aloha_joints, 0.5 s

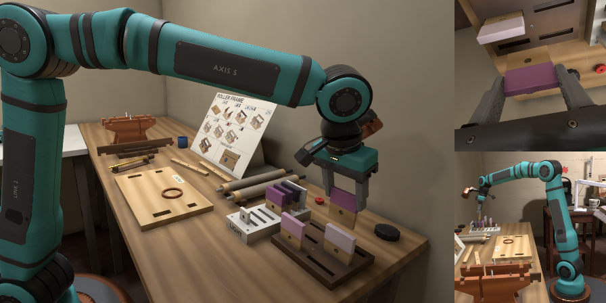R joints 24 9 94 13 64 -44, 751 -258 133, 29 8 -95, -27 96 0, 61. Camera 371 -659 386, 28 91 -31, 96 -29 2
[0.417, 0.152, 1.632, 0.220, 1.123, -0.764, 0.56]

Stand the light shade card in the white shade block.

[0.318, -0.037, 1.784, 0.190, 1.138, -0.649, 0.48]
